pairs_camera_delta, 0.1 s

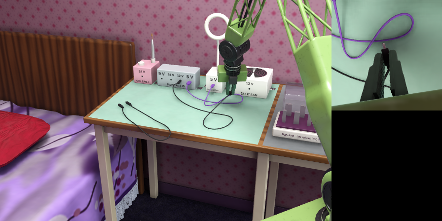R 265 -67 1670, 4 70 71, 100 -3 -3, 10. Camera 737, -3 -90 -44

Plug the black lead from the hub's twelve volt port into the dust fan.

position x=+28 y=-1 z=+9 rotation rx=+2.4 ry=+5.8 rz=+2.8 grip=-10
